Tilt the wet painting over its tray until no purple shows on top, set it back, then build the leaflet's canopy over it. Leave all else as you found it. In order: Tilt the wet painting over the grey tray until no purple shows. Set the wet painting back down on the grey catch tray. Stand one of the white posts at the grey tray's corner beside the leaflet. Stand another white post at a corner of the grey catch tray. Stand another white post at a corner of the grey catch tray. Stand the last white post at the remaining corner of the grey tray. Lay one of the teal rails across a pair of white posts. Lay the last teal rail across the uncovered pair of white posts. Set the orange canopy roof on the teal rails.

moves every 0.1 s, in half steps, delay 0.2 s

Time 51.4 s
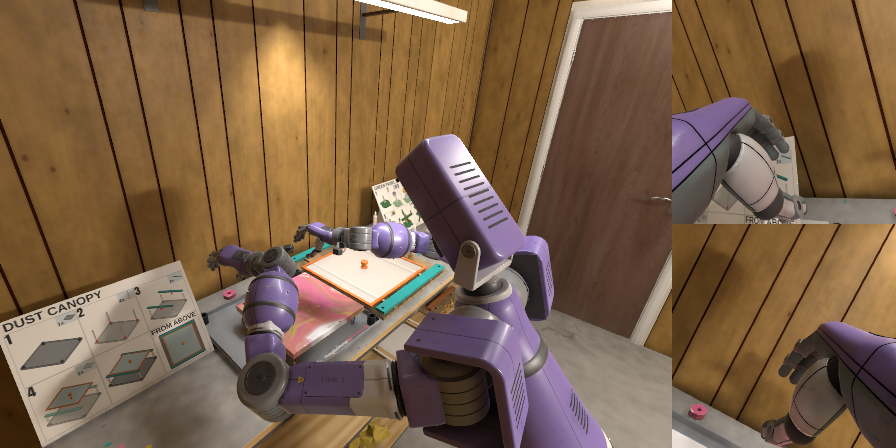C524 R475628496442576530441436548052t515513624i521580625m504580625r488581622e586625496 L425625455454576546579559482051t515486625i521420625m504420625r488419622e472627357

hold
R500500500
hold
Lt500504500i501495501m500497500r500503499
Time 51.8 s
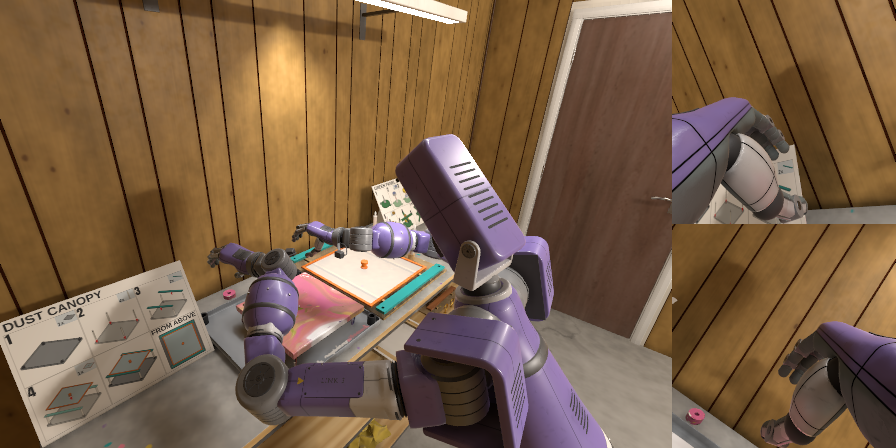C524 R474628495442574533438433541052t515513624i521580625m504580625r488581622e587625496 L425624455450574545575563479051t515486625i521420625m504420625r488419622e472627356

Lt500513501i502486502m501490501r500520492
Lt500521500i502482501m501481501r501537473
Lt500521498i502483499m502478500r502536455
Lt500514497i501488497m502483499r502521455
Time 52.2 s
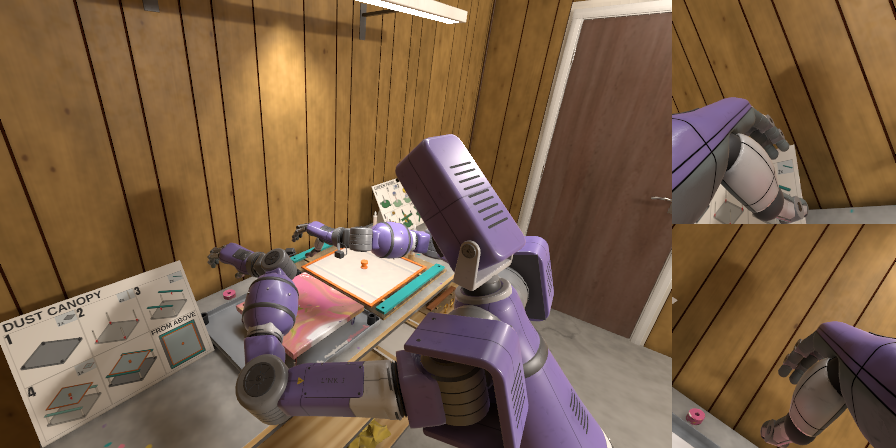C524 R474628495442574533438433541052t515513624i521580625m504580625r488581622e587625496 L425624455451574545575563479067t515494625i522410627m504414626r488431617e472627356

Li501493498m501491499
Lr501499489
Lt500501500r500500496
Lr500500498
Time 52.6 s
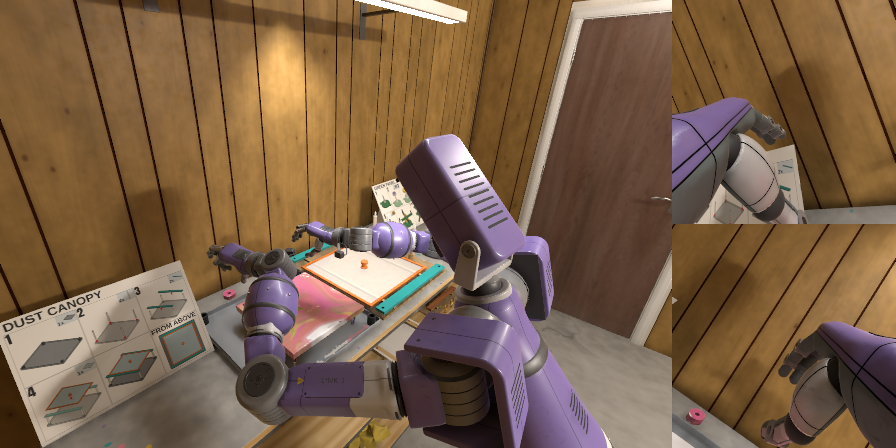C524 R474628495442574533438433541052t515513624i521580625m504580625r488581622e587625496 L425624455451574545575563479096t515511623i523397625m506394625r490460570e472627356

Ri500501500
Rt500495500i500506501m500503500r500496499
Rt500487501i501512502m501511501r500481491
Rt500479500i502520500m502519501r502462470
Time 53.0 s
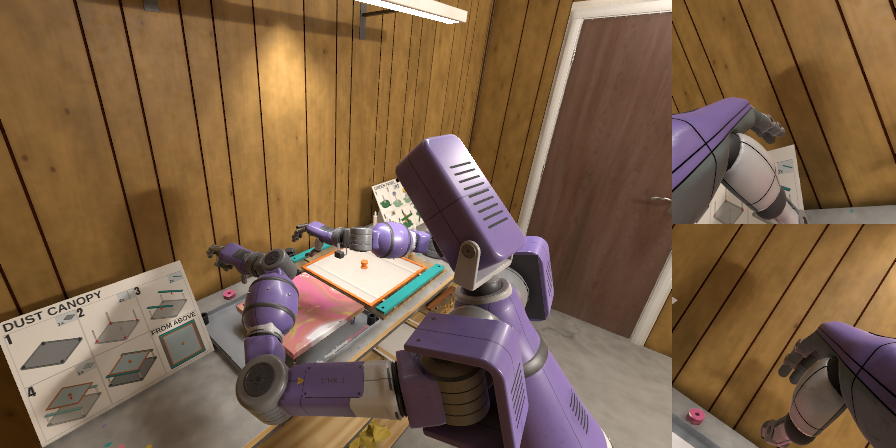C524 R474628495442574533438433541052t515513624i521581625m504581625r488581622e587625496 L425624455451574545575563479096t515512623i524394624m506394625r490460566e472627356

Rt500479498i502519498m502522500r502464452
Rr503479459
Ri501506498r501495476
Rr500499492
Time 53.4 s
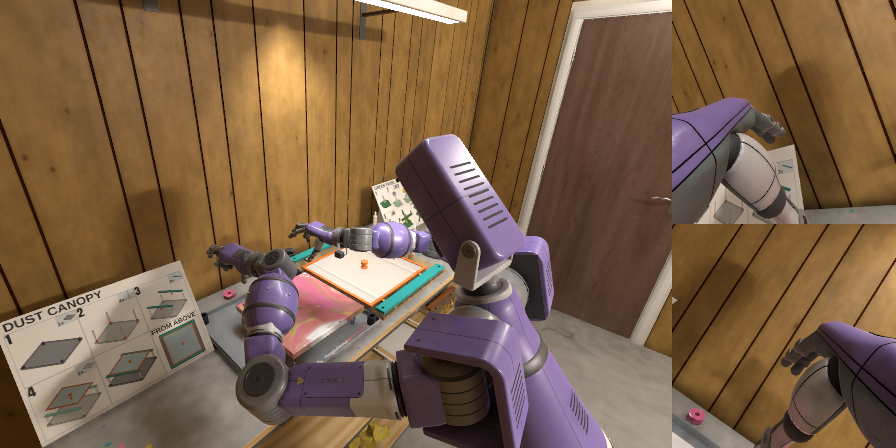C524 R474628495442574533438433541090t515494625i523600626m506598627r489545594e587625496 L425624455451574545575563479096t515512623i524394624m506394625r490460566e472627356

Rr500500495
Rr500501496
hold
hold
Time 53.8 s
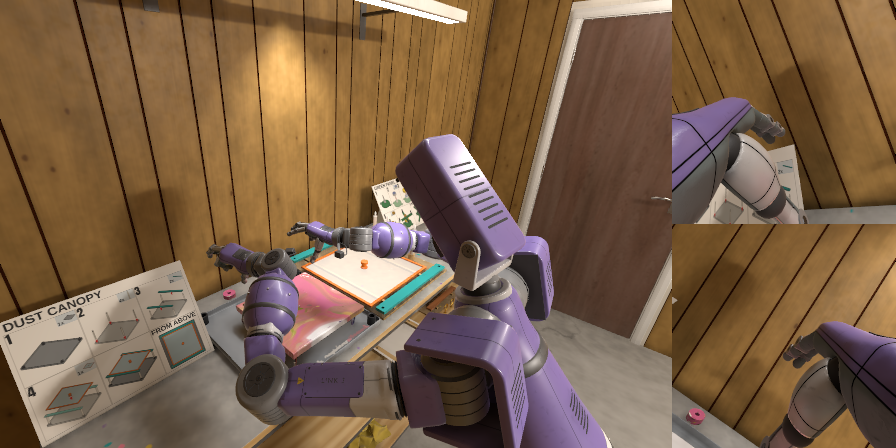C524 R474628495442574533438433541096t515488623i524606624m506606626r490539569e587625496 L425624455451574545575563479096t515512623i524394624m506394625r490460566e472627356

hold
hold
hold
hold
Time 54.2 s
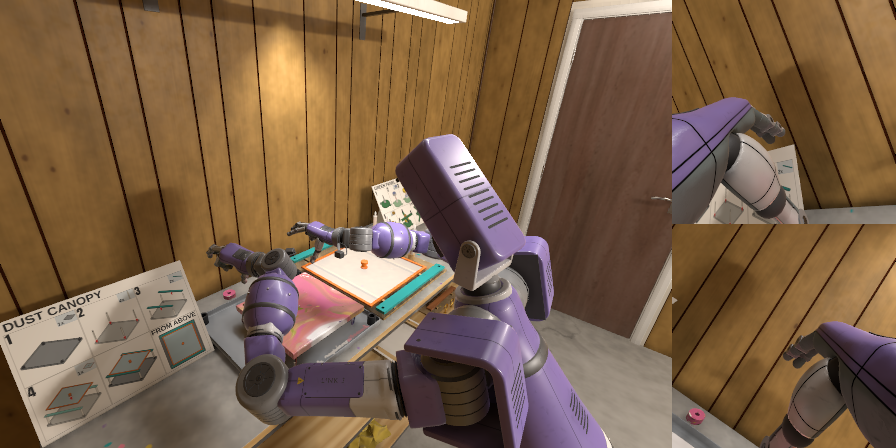C524 R474628495442574533438433541096t515488623i524606624m506606626r490540566e587625496 L425624455451574545575563479096t515512623i524394624m506394625r490460566e472627356

hold
hold
hold
hold
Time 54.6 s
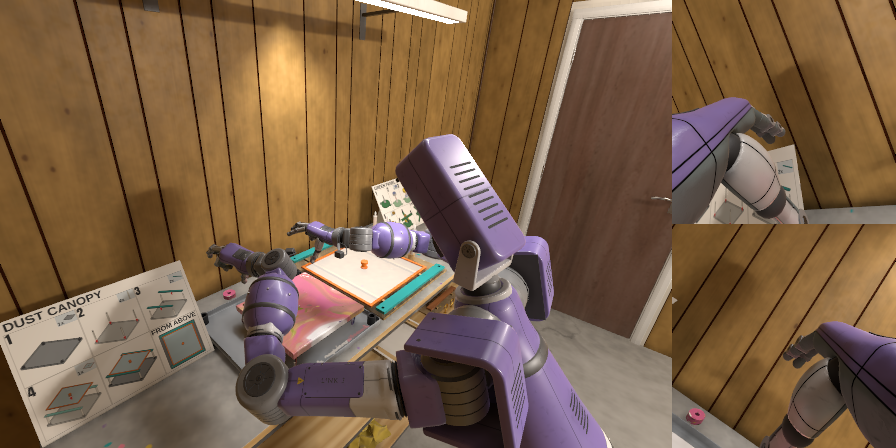C524 R474628495442574533438433541096t515488623i524606624m506606626r490540566e587625496 L425624455451574545575563479096t515512623i524394624m506394625r490460566e472627356

hold
hold
hold
hold
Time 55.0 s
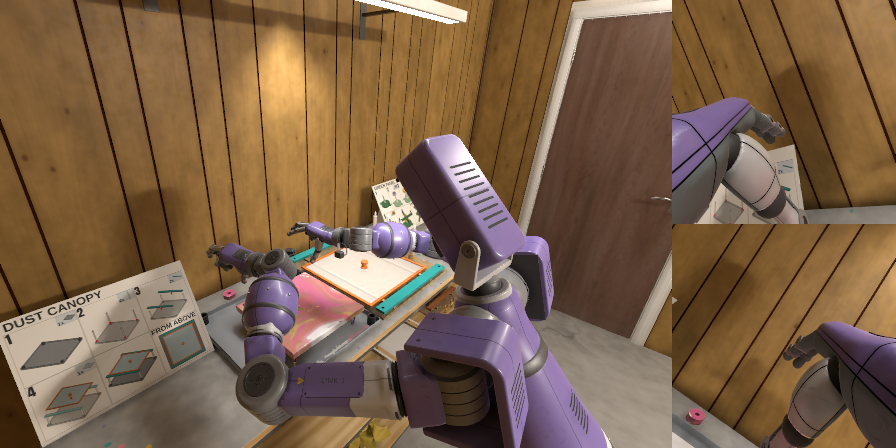C524 R474628495442574533438433541096t515488623i524606624m506606626r490540566e587625496 L425624455451574545575563479096t515512623i524394624m506394625r490460566e472627356

hold
hold
hold
hold
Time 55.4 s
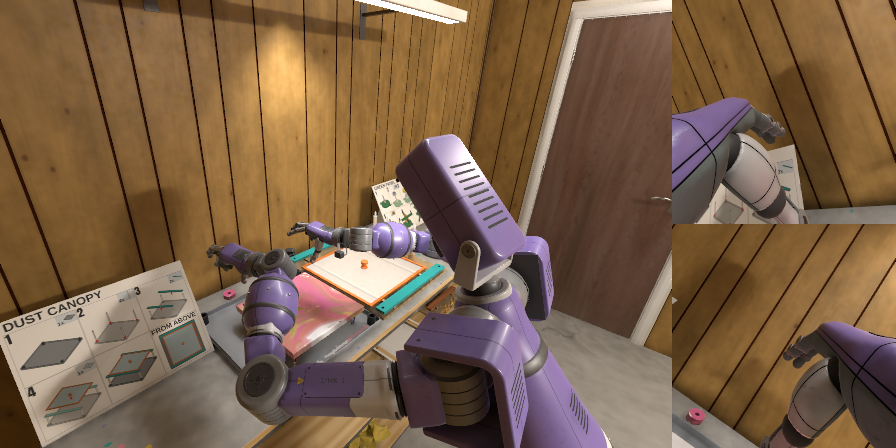C524 R474628495442574533438433541096t515488623i524606624m506606626r490540566e587625496 L425624455451574545575563479096t515512623i524394624m506394625r490460566e472627356

hold
hold
hold
hold
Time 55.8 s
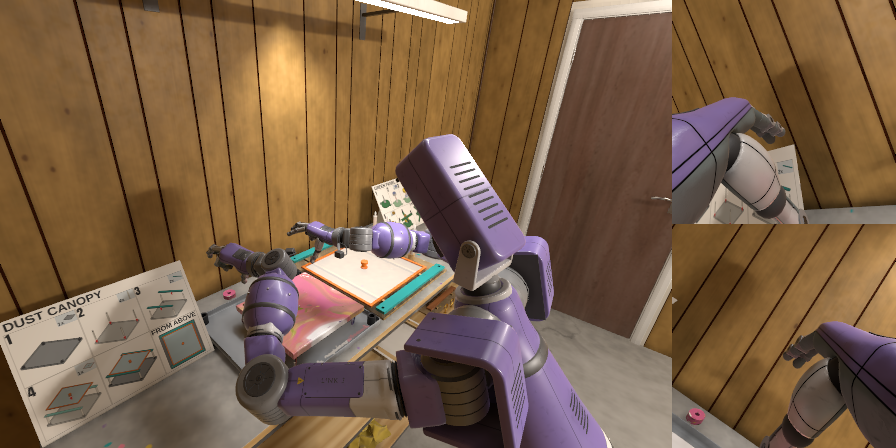C524 R474628495442574533438433541096t515488623i524606624m506606626r490540566e587625496 L425624455451574545575563479096t515512623i524394624m506394625r490460566e472627356

hold
hold
B501499498
B503497492
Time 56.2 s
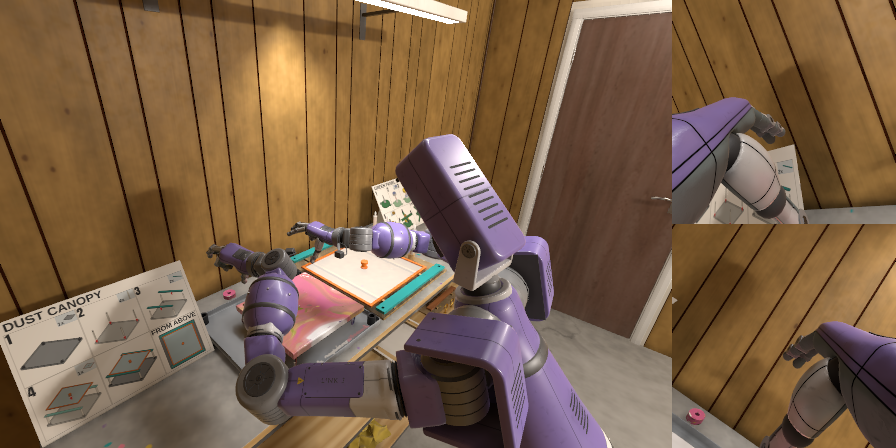C524 R474628495442574533438433541096t515488623i524606624m506606626r490540566e587625496 L425624455451574545575563479096t515512623i524394624m506394625r490460566e472627356

B507492482
B511487471
B515482460
B518478451
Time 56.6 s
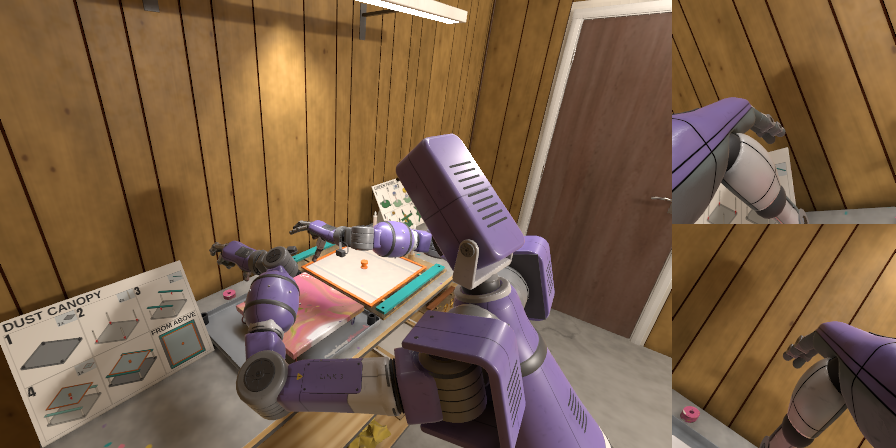C524 R478627501443574535439433543096t515488623i524606624m506606626r490540566e592625500 L428623463452574547574563476096t515512623i524394624m506394625r490460566e471627365

B521474442
B523470434
B525468429
B527465423
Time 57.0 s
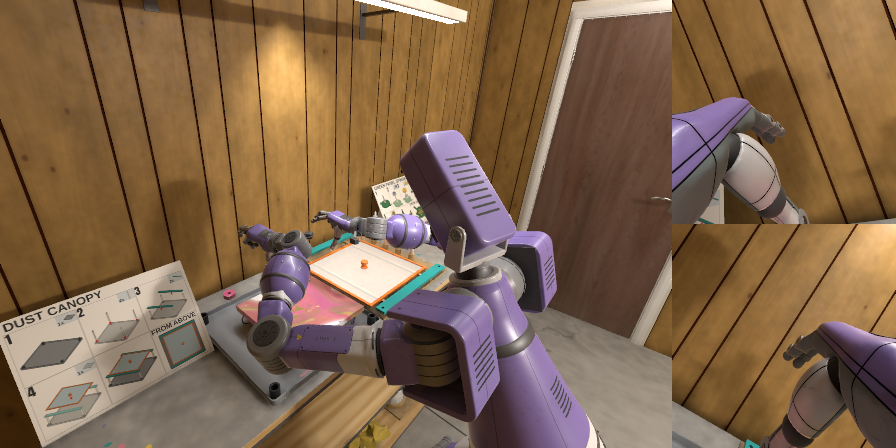C524 R498628529449574543447433552096t515488623i524606624m506606626r490540566e613625511 L443624499460574554570563465096t515512623i524394624m506394625r490460566e471627398

B528463420
B528462418
B528463419
B528463419
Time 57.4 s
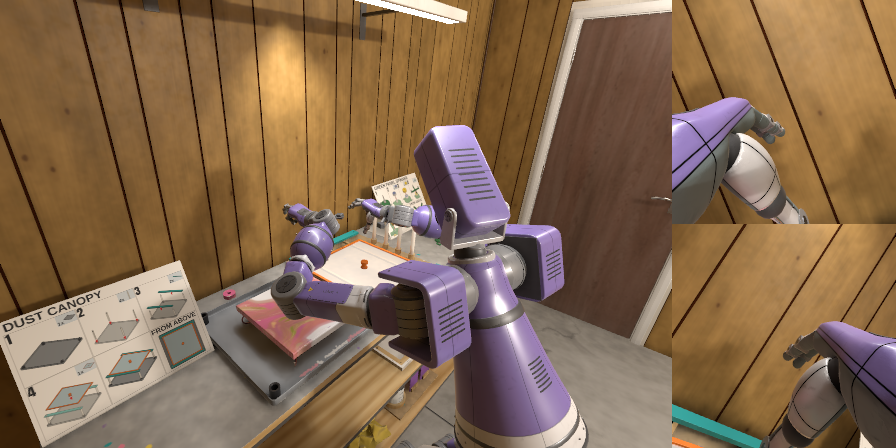C524 R531628561458574552458433561096t515488623i524606624m506606626r490540566e636625519 L470624542471574561562563452096t515512623i524394624m506394625r490460566e477627432

B527465423
B526467426
B524469432
B522472439
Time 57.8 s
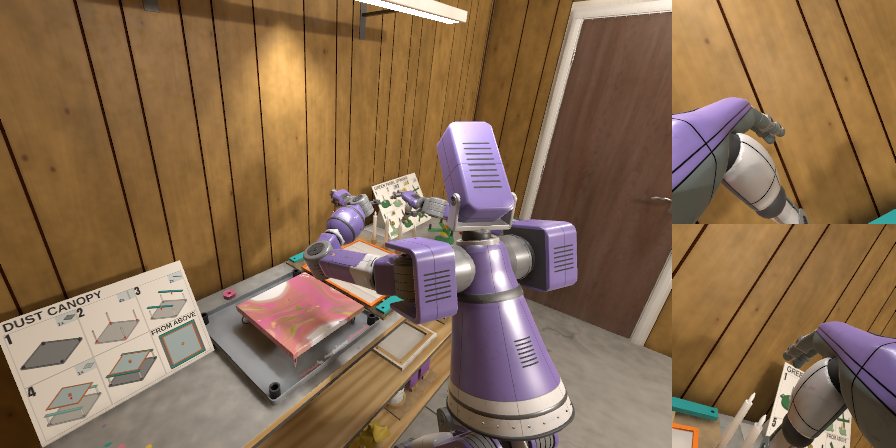C524 R577628588471574560473433570096t515488623i524606624m506606626r490540566e669625523 L514624584486574565549563439096t515512623i524394624m506394625r490460566e494626476

B518477449
B515481457
B512485466
B509490477
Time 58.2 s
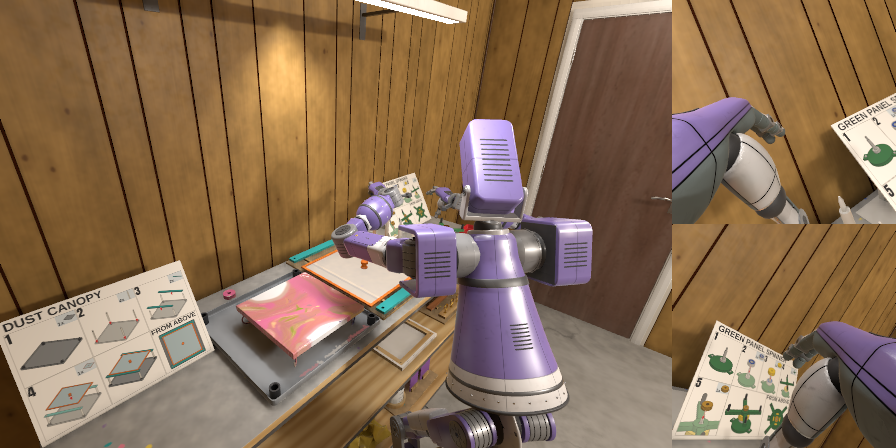C524 R620628603484574565488433574096t515488623i524606624m506606626r490540566e699625520 L557624611499574567536563431096t515512623i524394624m506394625r490460566e518626511

B505495488
hold
hold
hold
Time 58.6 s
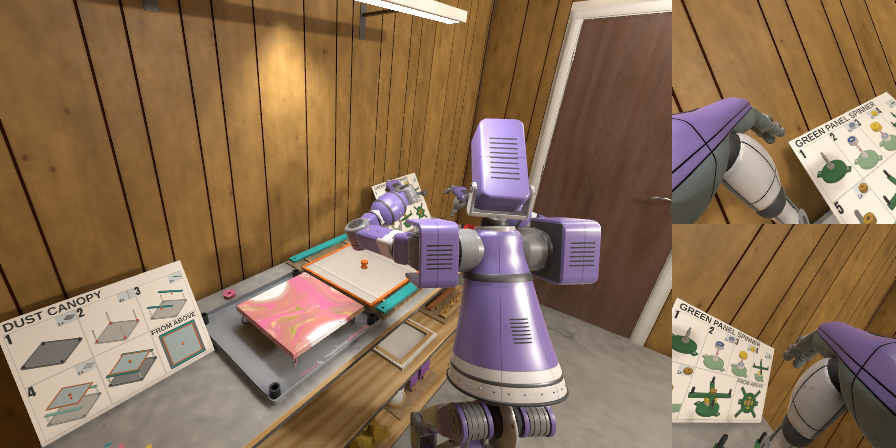C524 R633628606487574566492433574096t515488623i524606624m506606626r490540566e705625519 L571624617503574567532563429096t515512623i524394624m506394625r490460566e524626517

hold
hold
hold
hold
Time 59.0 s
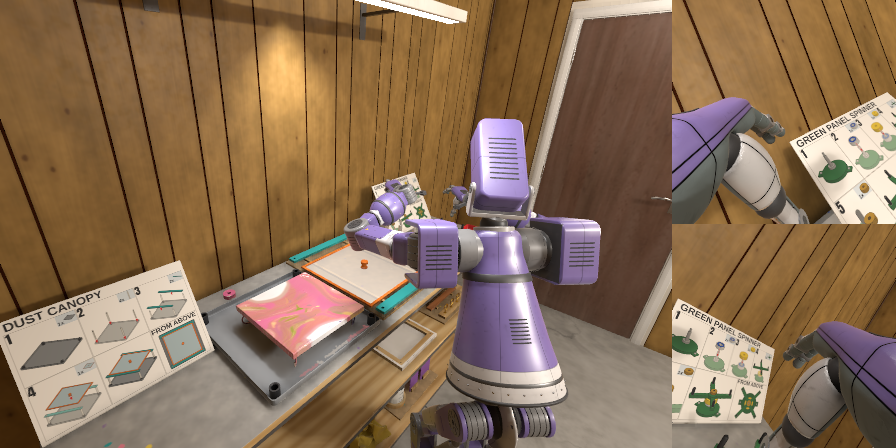C524 R632628605488574566492433574096t515488623i524606624m506606626r490540566e705625519 L570624617503574567532563429096t515512623i524394624m506394625r490460566e524627517

hold
R497500499t500502501i500499501 L500500500498500501500i500501500m500501500
R485504496494492496500t500512502i500489502m500495500 L498504501492504502500t500494501i500506501m500506500
R467506491485484492500t500517501i500484501m500489499 L495510503485510505500t500489501i500511501m500512500
